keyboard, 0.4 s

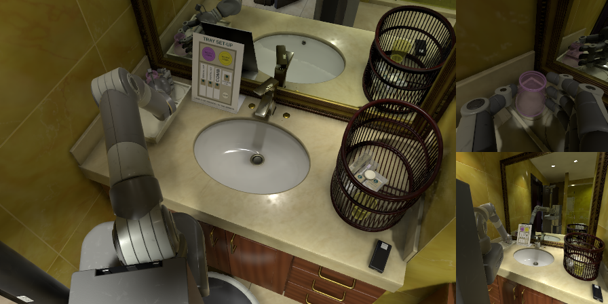R -369 1107 1157, -29 37 88, 95 0 32, 56, tips 0 -40 176, 30 35 178, 0 39 178, -30 40 179. Base. Camera 1184, -4 82 57, 100 5 0

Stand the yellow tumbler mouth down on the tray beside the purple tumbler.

> d1 r19 s3 z15 thumb 0 -6 0 index 0 9 0 middle 0 5 0 ring 0 5 0
